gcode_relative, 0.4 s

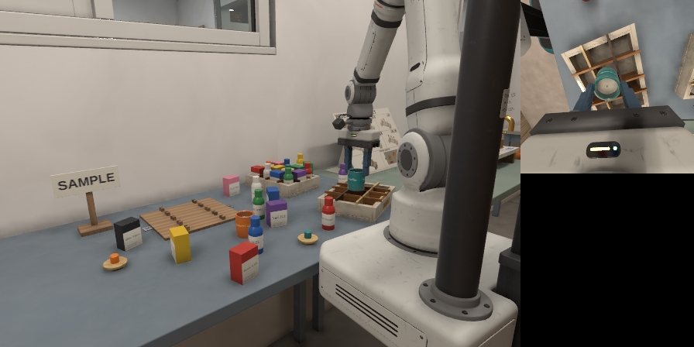R 382 -141 121, 0 1 -100, 98 17 0, 48. Base. Camera -288 583 368, 83 -49 -25, -51 -86 -3

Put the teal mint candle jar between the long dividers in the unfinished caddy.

G91 G1 X0.6 Y0.1 Z-44.2 A0.0 B0.0 C0.0 S36.4
